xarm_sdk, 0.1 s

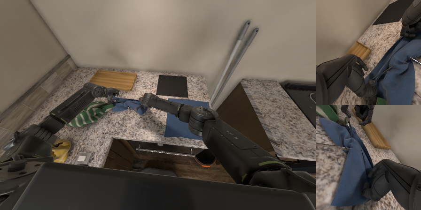R 548 159 912, 0 0 -100, 85 52 0, 6, tips 14 26 91, 15 53 92, 5 36 62, -8 34 55, -18 33 50. L 564 350 961, 0 0 -100, -97 24 0, 17, tips 14 -19 90, 14 -60 91, 5 -36 62, -8 -34 56, -18 -33 50. Base. Head 6 54. Camera 126 10 1540, 58 6 -81, 10 -100 0
right.set_servo_cartesian([547.9, 158.7, 912.2, 180.0, -0.2, 121.5])
right.set_gripper_position(64)
right.move_thumb(14.2, 26.2, 90.5)
right.move_index(14.6, 53.4, 91.6)
right.move_middle(5.3, 36.4, 62.3)
right.move_ring(-8.2, 33.8, 55.4)
right.move_little(-18.0, 32.8, 50.2)
left.set_servo_cartesian([564.3, 349.7, 961.3, 179.8, 0.2, -104.1])
left.set_gripper_position(174)
left.move_thumb(14.2, -19.0, 90.2)
left.move_index(14.1, -60.0, 91.2)
left.move_middle(5.5, -36.3, 62.2)
left.move_ring(-8.0, -33.7, 55.5)
left.move_little(-18.0, -32.9, 50.3)
base.move(0.0, 0.0, 0.0)
head.move(5.7, 54.3)

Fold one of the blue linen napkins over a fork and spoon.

right.set_servo_cartesian([548.3, 158.8, 910.1, 180.1, -0.2, 121.5])
right.set_gripper_position(79)
right.move_thumb(13.9, 25.5, 91.1)
right.move_index(14.0, 54.0, 92.2)
right.move_middle(5.2, 36.5, 63.0)
right.move_ring(-8.6, 33.9, 55.7)
right.move_little(-17.8, 32.8, 50.5)
left.set_servo_cartesian([567.0, 359.6, 963.5, 179.7, 0.2, -104.1])
left.set_gripper_position(200)
left.move_thumb(13.7, -17.8, 90.2)
left.move_index(13.6, -61.1, 91.2)
left.move_middle(5.5, -36.0, 61.9)
left.move_ring(-8.0, -34.1, 55.3)
left.move_little(-18.1, -33.4, 49.6)
base.move(0.1, 0.0, 0.0)
